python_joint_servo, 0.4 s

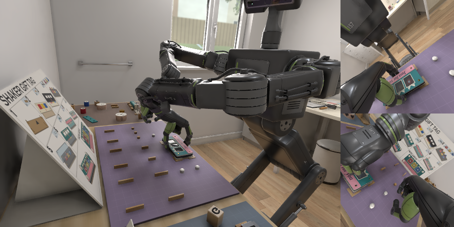R joints 109 53 -120 130 -129 54 -108, 430 -156 55, 1 0 -100, 94 34 1, 9, tips 17 30 106, 18 64 107, 6 44 74, -10 40 66, -22 39 59. L joints 85 8 -95 74 120 -98 -115, 392 2 26, 1 -1 -100, 100 -1 1, 55, tips 15 -11 124, 24 -81 125, 6 -81 125, -10 -42 56, -22 -42 51. Torso joints 331. Base. Camera 683 568 345, -40 -86 -31, -91 40 5
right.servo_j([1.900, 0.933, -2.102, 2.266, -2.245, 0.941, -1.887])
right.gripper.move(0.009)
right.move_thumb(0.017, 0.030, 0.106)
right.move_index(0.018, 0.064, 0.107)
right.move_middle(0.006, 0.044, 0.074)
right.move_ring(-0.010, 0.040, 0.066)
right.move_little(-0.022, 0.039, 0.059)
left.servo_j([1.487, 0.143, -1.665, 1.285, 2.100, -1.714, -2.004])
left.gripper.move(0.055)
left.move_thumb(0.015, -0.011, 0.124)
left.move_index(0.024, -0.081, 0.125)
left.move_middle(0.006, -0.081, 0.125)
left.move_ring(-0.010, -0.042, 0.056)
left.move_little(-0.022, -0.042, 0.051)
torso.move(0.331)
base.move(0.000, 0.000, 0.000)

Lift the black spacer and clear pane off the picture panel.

right.move_index(0.018, 0.063, 0.107)
right.move_middle(0.006, 0.044, 0.073)
right.move_ring(-0.010, 0.041, 0.065)
right.move_little(-0.021, 0.039, 0.059)
left.servo_j([1.493, 0.145, -1.659, 1.288, 2.105, -1.721, -1.999])
left.gripper.move(0.040)
left.move_thumb(0.016, -0.030, 0.122)
left.move_index(0.023, -0.070, 0.124)
left.move_middle(0.006, -0.073, 0.123)
left.move_ring(-0.011, -0.042, 0.056)
left.move_little(-0.021, -0.041, 0.052)
